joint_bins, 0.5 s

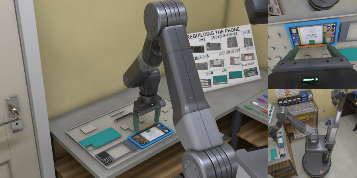R joints -6 48 88 1 43 -16, 564 -10 40, 1 1 -100, -36 93 1, 103. Torso joints 503. Base. Camera -556 429 866, 83 -28 -48, -32 -95 1

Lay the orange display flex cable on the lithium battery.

131 126 144 126 115 126 232 128 128 128 128
